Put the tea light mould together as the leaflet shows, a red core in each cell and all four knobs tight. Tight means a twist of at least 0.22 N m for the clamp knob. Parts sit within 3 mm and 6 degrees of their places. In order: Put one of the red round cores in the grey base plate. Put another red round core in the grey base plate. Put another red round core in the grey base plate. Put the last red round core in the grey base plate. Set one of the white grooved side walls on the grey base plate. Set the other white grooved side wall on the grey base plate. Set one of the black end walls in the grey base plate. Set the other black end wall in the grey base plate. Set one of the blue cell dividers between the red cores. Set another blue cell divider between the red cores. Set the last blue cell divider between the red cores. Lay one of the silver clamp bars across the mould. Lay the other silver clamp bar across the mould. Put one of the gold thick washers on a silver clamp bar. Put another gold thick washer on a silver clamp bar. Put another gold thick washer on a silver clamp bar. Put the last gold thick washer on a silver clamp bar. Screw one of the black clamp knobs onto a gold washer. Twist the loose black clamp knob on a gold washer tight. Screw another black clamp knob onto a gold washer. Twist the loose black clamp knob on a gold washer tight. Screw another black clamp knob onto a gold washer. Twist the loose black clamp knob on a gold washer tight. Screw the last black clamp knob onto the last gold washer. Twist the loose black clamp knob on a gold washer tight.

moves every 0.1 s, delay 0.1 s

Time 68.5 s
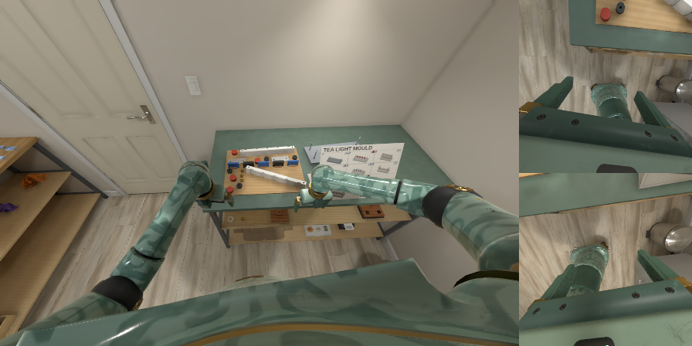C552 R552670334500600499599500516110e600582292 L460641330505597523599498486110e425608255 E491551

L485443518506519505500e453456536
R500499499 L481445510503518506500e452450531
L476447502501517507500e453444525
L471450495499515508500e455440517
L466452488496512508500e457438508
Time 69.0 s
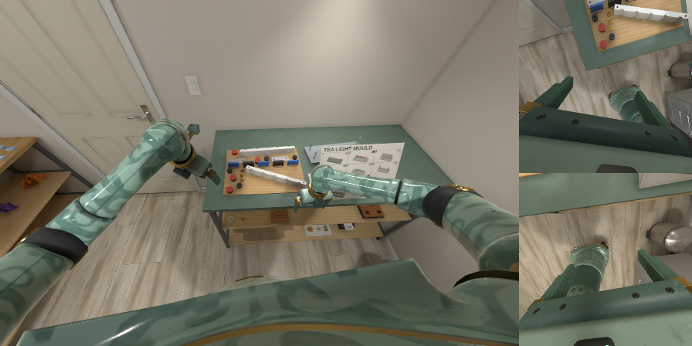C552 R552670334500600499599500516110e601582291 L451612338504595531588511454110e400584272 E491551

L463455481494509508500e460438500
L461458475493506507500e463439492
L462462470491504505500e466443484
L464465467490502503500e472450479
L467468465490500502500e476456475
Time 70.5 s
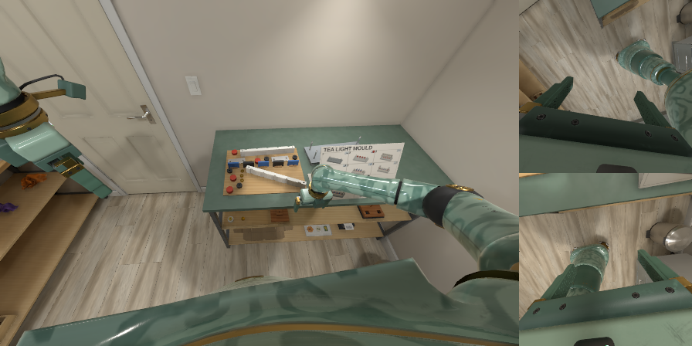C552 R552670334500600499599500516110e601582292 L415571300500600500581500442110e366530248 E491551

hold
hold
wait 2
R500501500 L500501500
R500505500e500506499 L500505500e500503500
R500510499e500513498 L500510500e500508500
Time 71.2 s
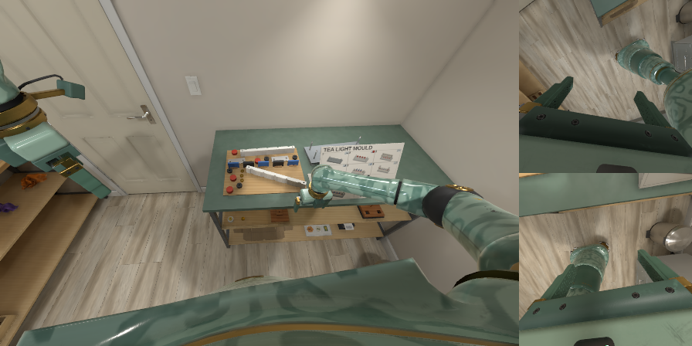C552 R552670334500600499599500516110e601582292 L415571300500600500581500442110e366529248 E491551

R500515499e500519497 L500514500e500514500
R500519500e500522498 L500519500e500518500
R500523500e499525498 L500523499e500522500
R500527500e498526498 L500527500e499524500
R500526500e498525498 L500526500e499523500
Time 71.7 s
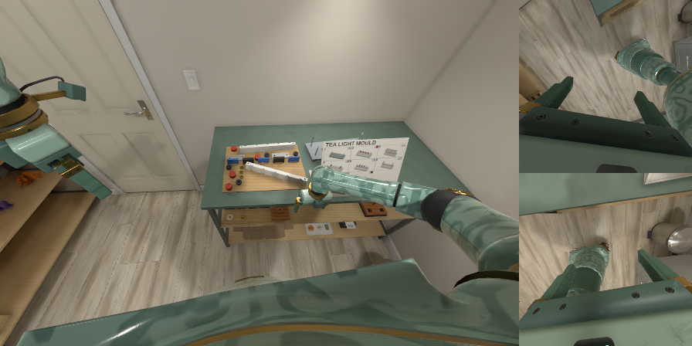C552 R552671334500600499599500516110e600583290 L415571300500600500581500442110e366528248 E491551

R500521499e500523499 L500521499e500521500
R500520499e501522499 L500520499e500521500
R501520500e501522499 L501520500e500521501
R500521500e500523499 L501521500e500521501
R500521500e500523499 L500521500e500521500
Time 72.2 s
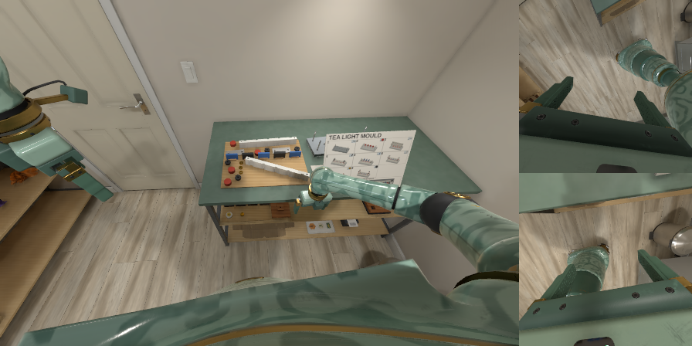C552 R552672333500600499599500516110e600584289 L415572300500600500581500442110e366528247 E491551

R500521499e500522500 L500521500e499521500
R500519499e501521500 L500519499e500520501
R500520500e501522500 L500520499e499520501
R500522500e500523500 L500522500e499522501
R500521499e500522500 L500521500e499521501
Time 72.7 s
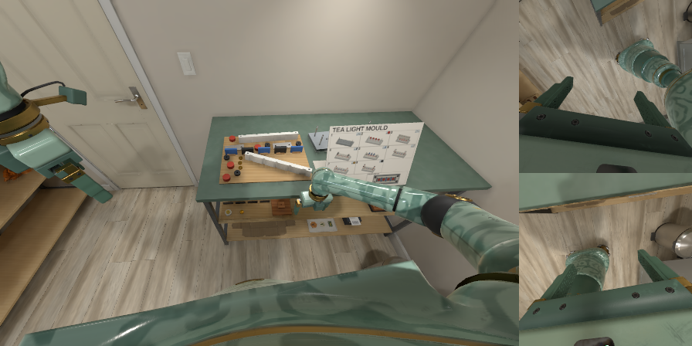C552 R553672332500600499599500516110e600585288 L415572299500600500581500442110e366528247 E491551

R500518500e501521500 L500518500e499519501
R500519500e501521500 L500519499e499520501
R500520500e501522500 L500520499e499521501
R500521500e501522500 L500521500e499521501
R501521500e501522500 L500521500e499521501
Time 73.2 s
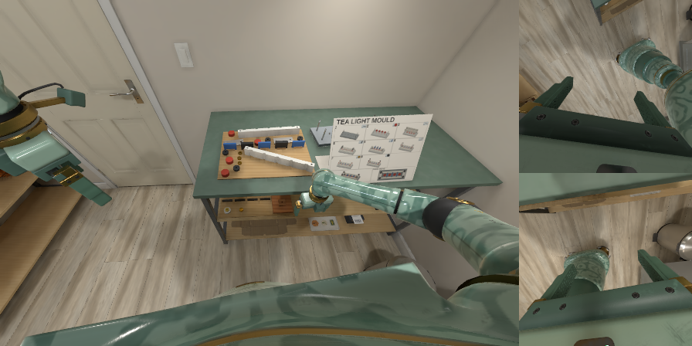C552 R553672331500600499599500516110e601585286 L416572297500600500581500442110e366528246 E491551

R500520500e501522500 L500520500e499521501
R500519499e501522501 L500519499e499521501
R500520499e501522500 L500520499e499521501
R500518500e501521500 L500518500e499520502
R500514500e503519501 L500514500e499517502
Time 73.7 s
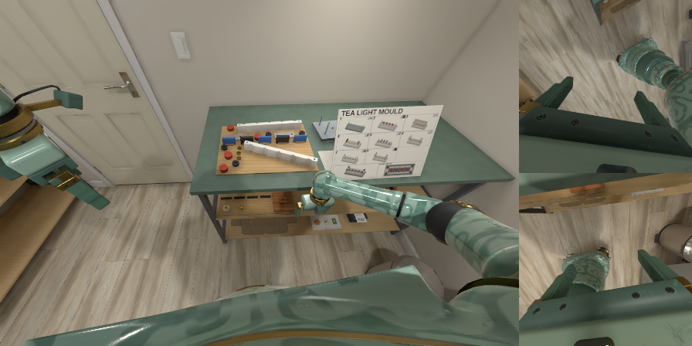C552 R553672329500600499599500516110e602586285 L416572295500600500581500442110e366529244 E491551

R500509500e503515501 L500509499e500513501
R500504500e502508500
hold
hold
R500501499
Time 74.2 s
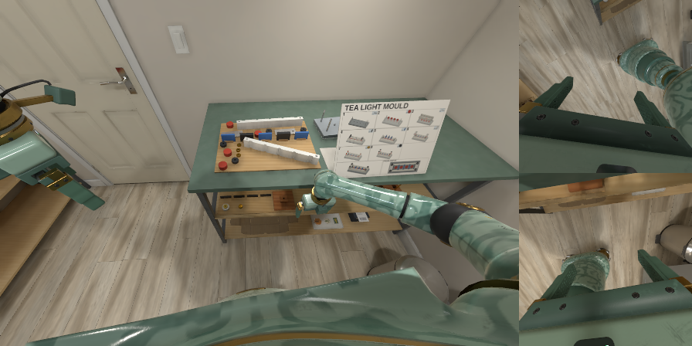C552 R553669328500600500599500516110e603587284 L416570294500600500581500442110e366529243 E491551

hold
R500500500
R500488500
R500474499
R501463500
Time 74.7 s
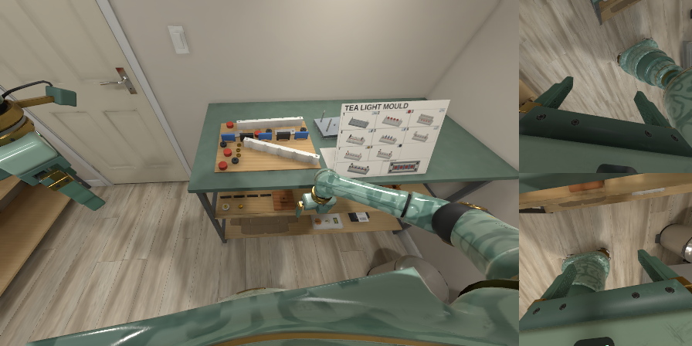C552 R553666328500600500599500516110e604586284 L416570294500600500581500442110e366529243 E491551

R500457500
R500454499
R500454499
R500458500
R500464500
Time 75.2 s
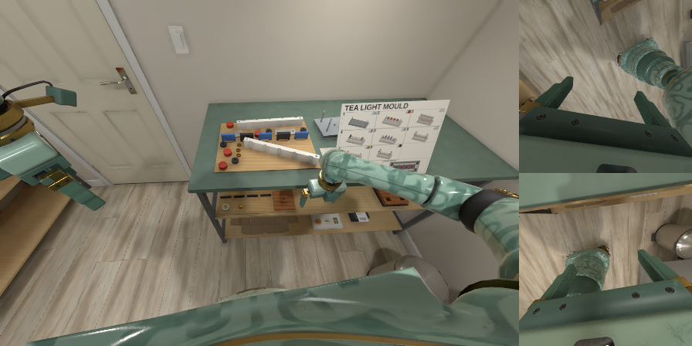C552 R553643328500600500599500516110e611577286 L416570294500600500581500442110e366529243 E491551

R500477500
R500491500
R501499500500500500500
hold
hold
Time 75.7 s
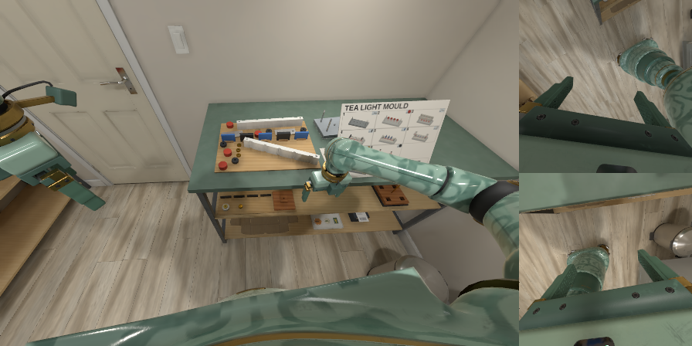C552 R553635328500600500599500516110e612572287 L416570294500600500581500442110e366529243 E491551

B501500502
B504499505
B507498509
B510497514
B513496518
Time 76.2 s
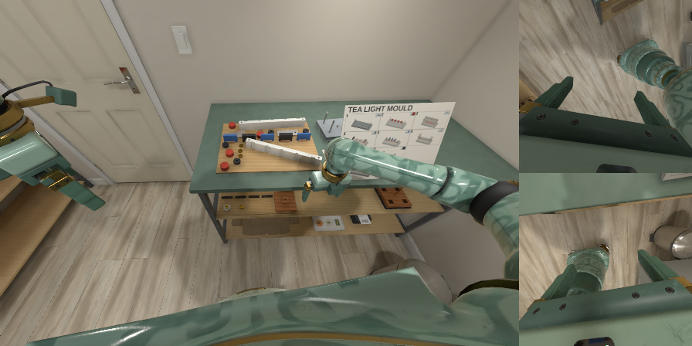C552 R553635328500600500599500516110e613572286 L416570294500600500581500442110e366529244 E491551

B516495522
B518495526
B521494529
L500500500 B523493532
B526493536
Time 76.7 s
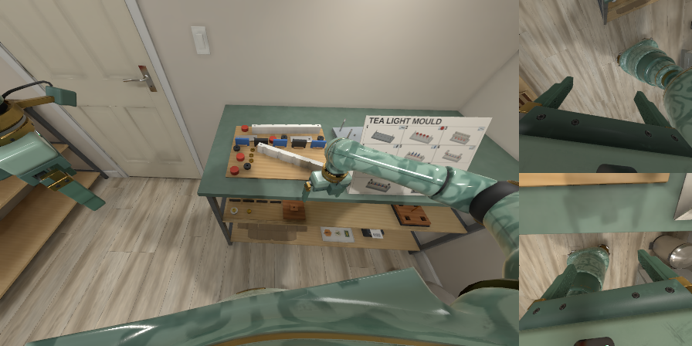C552 R553635328500600500599500516110e613572285 L416570294500600500581500442110e366529244 E491551

B528493538
B529492541
B530491542
B532491544
B532492544
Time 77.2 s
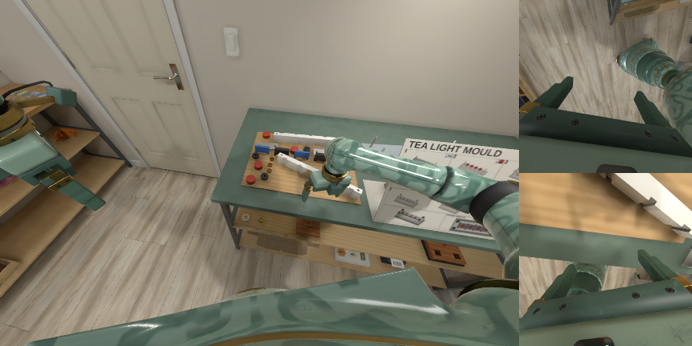C552 R553635328500600500599500516110e613572284 L416570294500600500581500442110e366529244 E491551

B532492545
B533491545
B533491545
B532491544
B530492542
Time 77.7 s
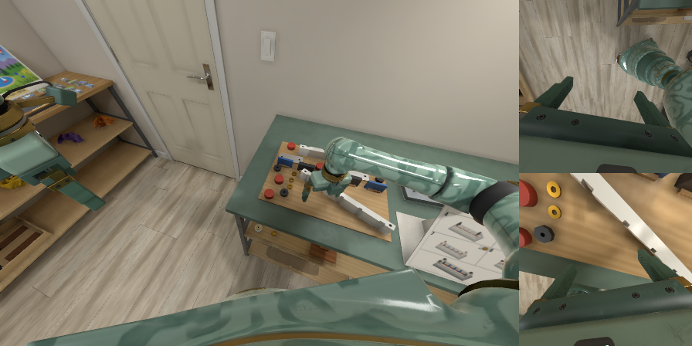C552 R553635328500600500599500516110e613572283 L416570294500600500581500442110e366529244 E491551

B529492541
B528492539
B527493537
B524493533
B522494530
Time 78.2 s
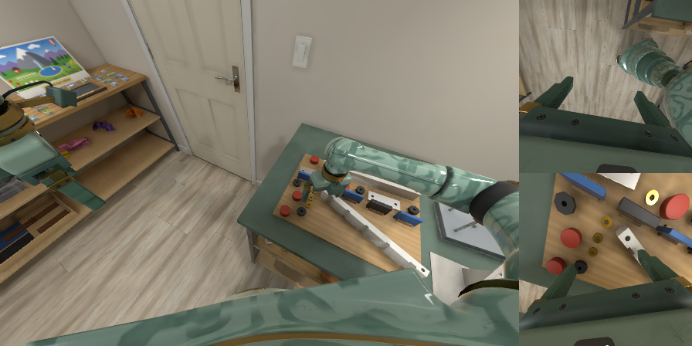C552 R553636328500600500599500516110e613572284 L416570294500600500581500442110e365529244 E491551

B519495527
B517495523
B514495519
B511497515
B508498511
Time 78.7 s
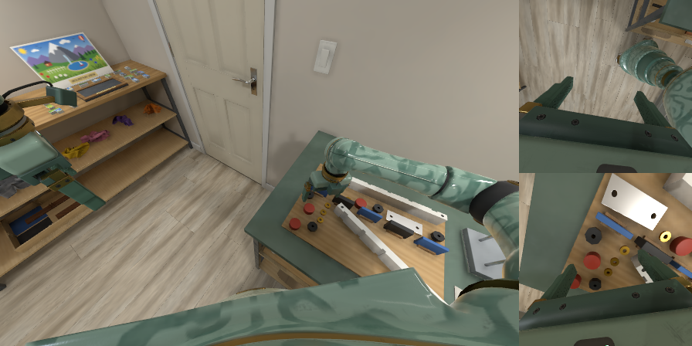C552 R553636328500600500599500516110e613572286 L416570294500600500581500442110e366529243 E491551

B505499507
hold
hold
hold
hold
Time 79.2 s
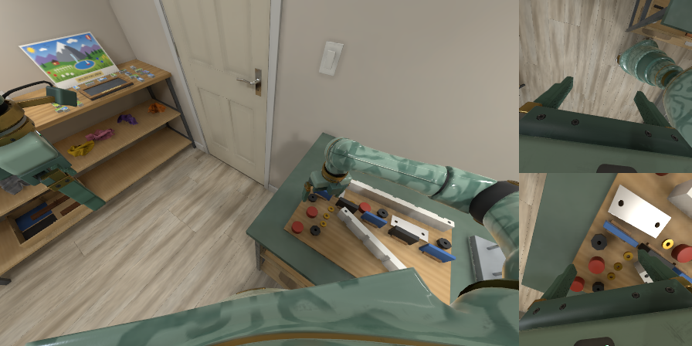C552 R553635328500600500599500516110e612572287 L416570294500600500581500442110e366529243 E491551

hold
E496500
E476498
E446495
E417492
E404490
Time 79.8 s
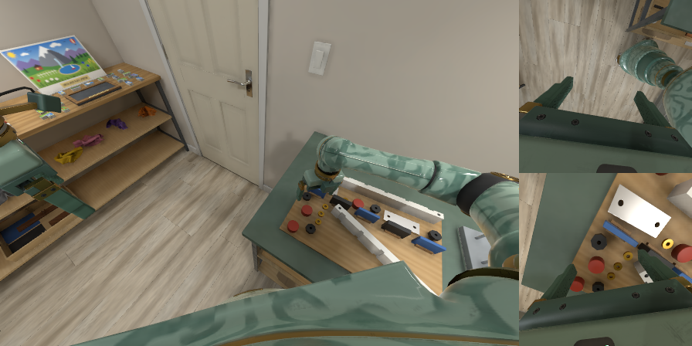C551 R545636332500600500597500524110e607572296 L411570287500600500586500449110e365529232 E486551

E413491
E441494
hold
hold
hold
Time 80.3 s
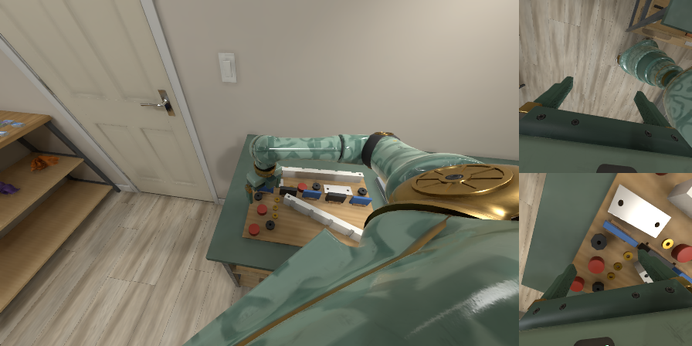C549 R502636341500600500581500559110e574573332 L396571248500600500599500486110e374530180 E464549

hold
hold
hold
R502500516500505500460
R504501534500511500460
R505501545500515500462
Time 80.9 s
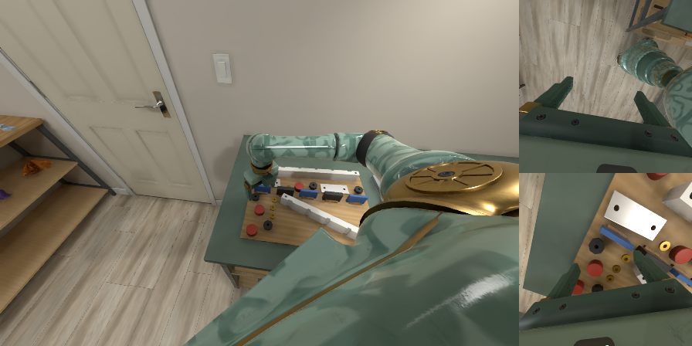C549 R501637346500600500583500556080e572573333 L396571246500600500599500487110e375530178 E463549

R505501550500517500500
R505501552501517501500
R505501551501517501500
R505501549501516500500
R505501545501515500500
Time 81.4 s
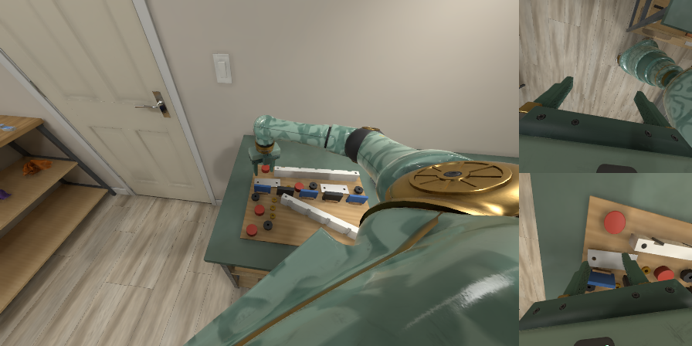C549 R504638372500600499596500529057e567572335 L396571246500600500599500487110e375530178 E463549

R504501536501512500500
R502500526501508501500
R501500513501504501500
R501500504
hold
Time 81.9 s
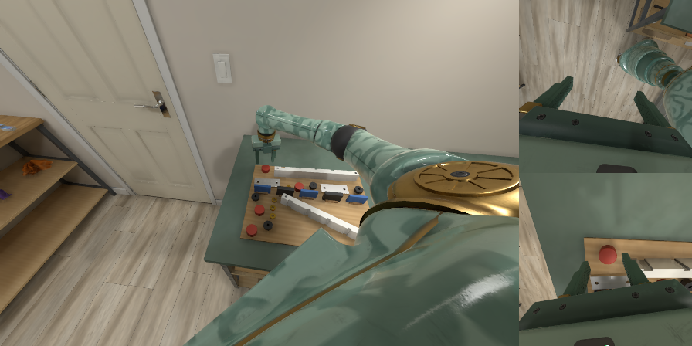C549 R506638386500600500599501513057e558571337 L396571246500600500599500487110e375530178 E463549

hold
R502503497
R504508495
R503513496
R501515499
R500517499
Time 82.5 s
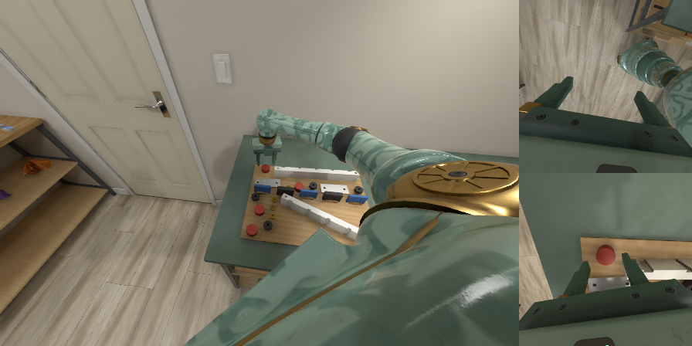C549 R507642385500600500599500513057e559573336 L396571246500600500599500487110e375530178 E463549

R500517500
R500514500
R500510500
R500506499
hold
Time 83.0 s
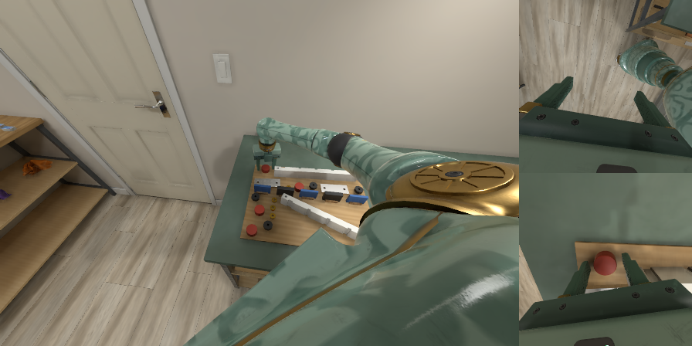C549 R507650385500600500599500513057e556576335 L396571246500600500599500487110e375530178 E463549

hold
R500499500500501500460
R500499500500501500460
R500499500500500500460
R500500500500500500490
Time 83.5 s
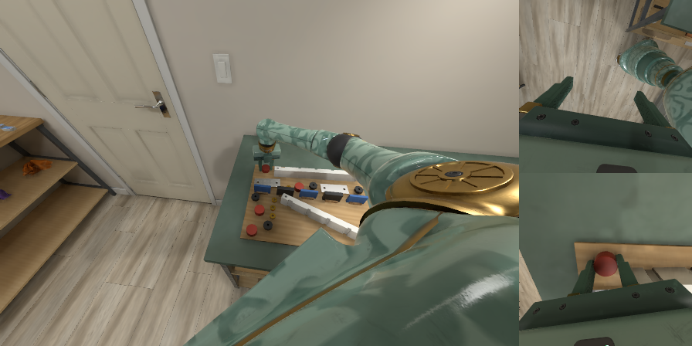C549 R506650385500600500599500513037e556576335 L396571246500600500599500487110e375530178 E463549

R500500500500500500490
R500499499500500500490
hold
R501500500
hold
hold
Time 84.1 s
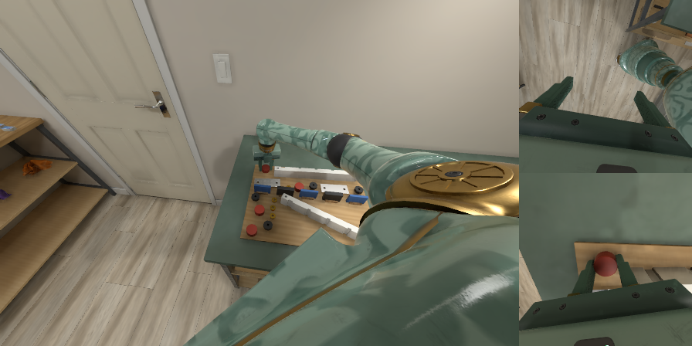C549 R507650385500600500599500513037e556576335 L396571246500600500599500487110e375530178 E463549

hold
R500483499
R500466499
R500459500
R500462500
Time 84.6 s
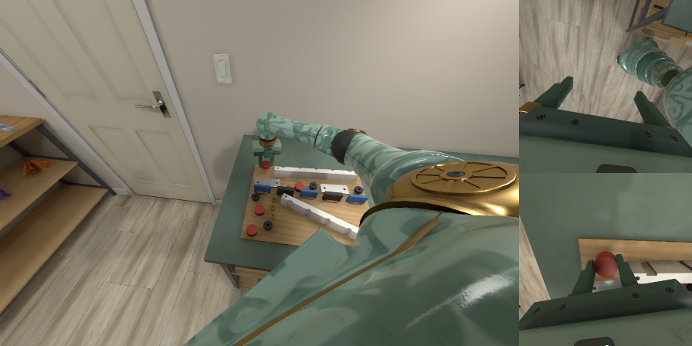C549 R506641385500600501599500513037e559574336 L396571246500600500599500487110e375530178 E463549

R501476500
hold
hold
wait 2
R500499499
B499499500
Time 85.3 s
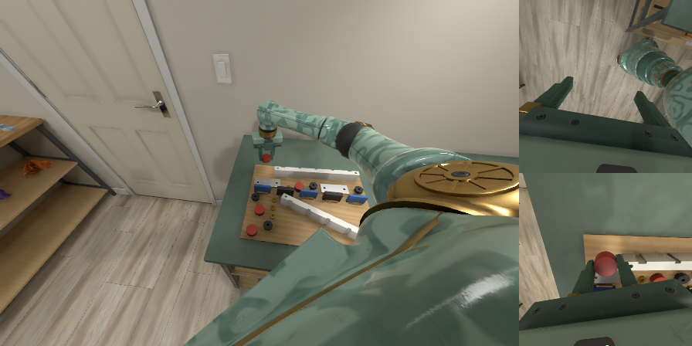C549 R507634385500600500599500513037e561570337 L396571246500600500599500487110e375530178 E463549

B495495500
B489489500
B483484500
B478479500
B473475500
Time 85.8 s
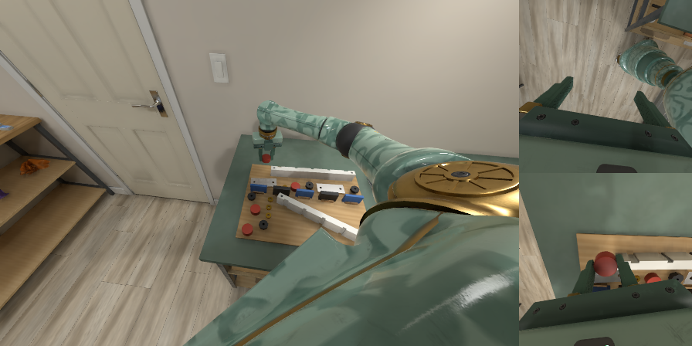C549 R507634385500600500599500513037e562570337 L396571246500600500599500487110e376530178 E463549

B469472500
B466469499
B464466499
B464465500
B464466500
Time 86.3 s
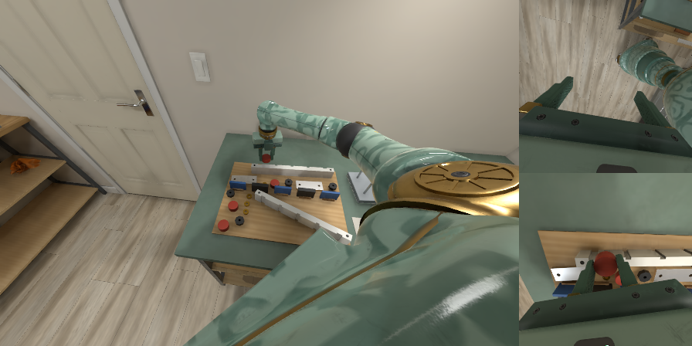C549 R507633385500600500599500513037e561570338 L396571246500600500599500487110e375530178 E463549

B465467500
B467469499
B470473499
B475477500
B480481500
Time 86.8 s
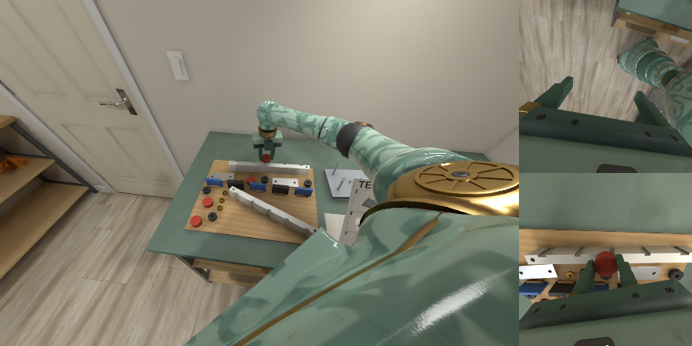C549 R506634385499600500599501513037e561570338 L396571246500600500599500487110e374530178 E463549

R498500500500500499500 B485485500
B491491500
R499499500
hold
hold
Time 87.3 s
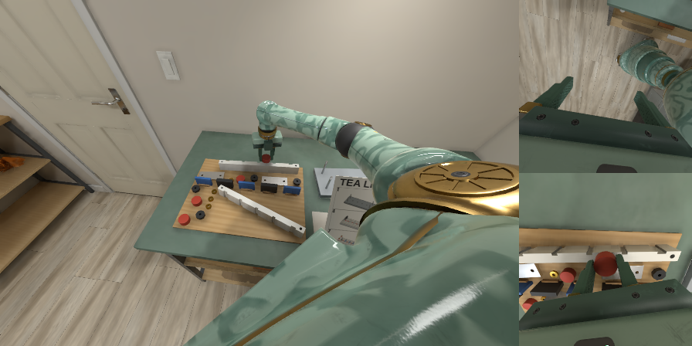C549 R506634385500600500599500513037e560570338 L396571246500600500599500487110e374530178 E463549

hold
hold
R503481499500502500500
R507465498500505500500
R525464496500511500500
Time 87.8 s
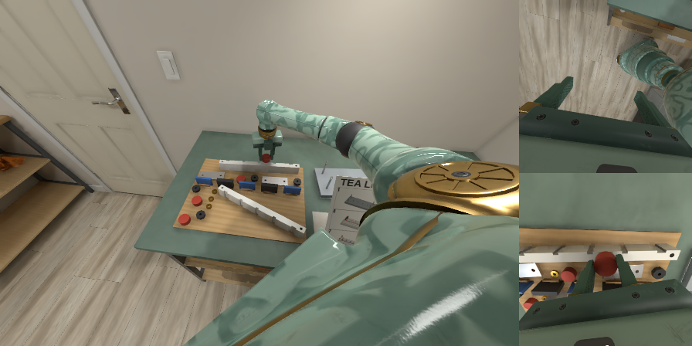C549 R507631384500600500599500512037e562568338 L396571246500600500599500487110e375530178 E463549

R546474492499516500500
R560485490499519500500
R564495489499520500500
R564500489499520500500
R565500489499520500500
